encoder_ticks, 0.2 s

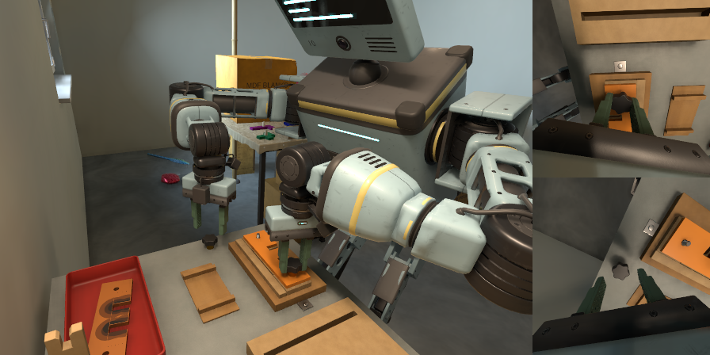R joints 124 36 -97 112 -90 85 -133, 468 -138 61, 1 0 -100, -47 88 -1, 56. L joints 111 29 -82 118 -96 96 151, 419 84 62, 1 -1 -100, 89 -45 1, 30. Torso joints 354. Base. Camera 800 417 453, -62 -68 -38, -75 66 4
3458,2461,949,3321,1021,3011,540,56,3315,2383,1111,3391,951,3140,3761,30,354,0,0,2048

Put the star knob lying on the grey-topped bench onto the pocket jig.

3458,2461,949,3321,1021,3011,540,56,3317,2384,1110,3390,953,3138,3670,20,354,0,0,2048
